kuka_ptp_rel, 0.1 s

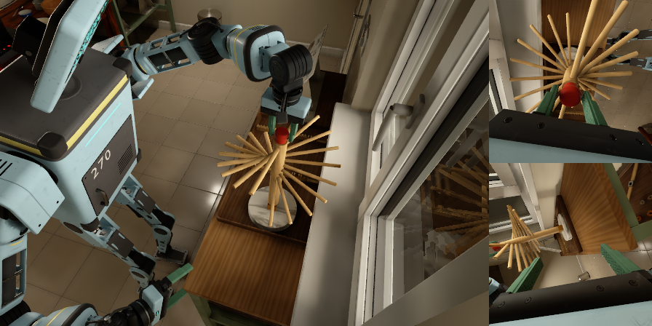R joints 4 41 5 115 -83 60 31, 404 -249 958, 42 83 -37, -17 -33 -93, 110. L joints 127 9 -99 48 111 -102 -61, 580 111 1231, 0 0 -100, -99 17 0, 45. Torso joints 495. Base. Camera 642 -460 1815, -17 60 -78, 96 27 -1

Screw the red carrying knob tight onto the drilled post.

L: PTP_REL {A1 0.20, A2 0.02, A3 -0.43, A4 0.09, A5 0.45, A6 0.20, A7 13.22}
